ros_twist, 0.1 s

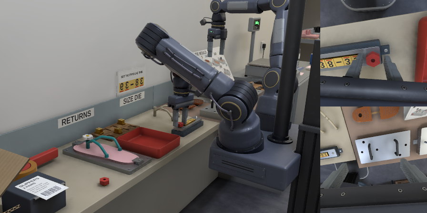R 443 -364 1102, 0 0 -100, 0 -100 0, 110. L 386 21 854, 0 0 -100, 15 99 0, 43. Camera -426 1311 1351, 56 -78 -27, -81 -59 4

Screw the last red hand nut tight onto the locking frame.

right_twist: {linear: {x: 0.000, y: 0.000, z: 0.000}, angular: {x: 0.00, y: 0.00, z: 0.00}}
right_gripper: {position: 0.110}
left_twist: {linear: {x: -0.002, y: 0.031, z: 0.111}, angular: {x: 0.00, y: 0.01, z: 0.20}}
left_gripper: {position: 0.043}
